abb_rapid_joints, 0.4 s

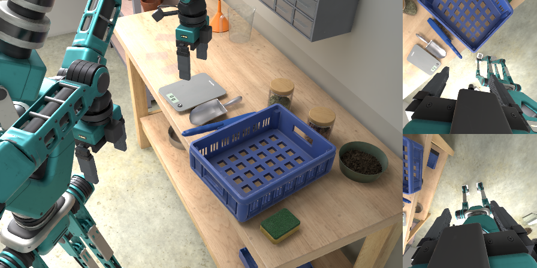R joints 128 14 -85 105 -51 93 -87, 284 12 354, 0 0 -100, 0 -100 0, 94. L joints 12 127 9 108 132 -98 21, 307 383 380, 0 0 -100, 2 -100 0, 94. Torso joints 199. Camera 741 -476 1008, -32 67 -67, 90 43 0
T_ROB_R: MoveAbsJ [127.9,14.3,-85.2,104.7,-50.8,93.3,-86.6], vmax, fine, tool0;
T_ROB_R: g_MoveTo 94.0;
T_ROB_L: MoveAbsJ [12.4,127.1,9.2,107.6,131.9,-98.2,21.0], vmax, fine, tool0;
T_ROB_L: g_MoveTo 94.0;
Set_torso [199.3];

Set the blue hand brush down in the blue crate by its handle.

T_ROB_L: MoveAbsJ [19.3,125.2,-2.0,111.3,124.9,-94.7,28.9], vmax, fine, tool0;
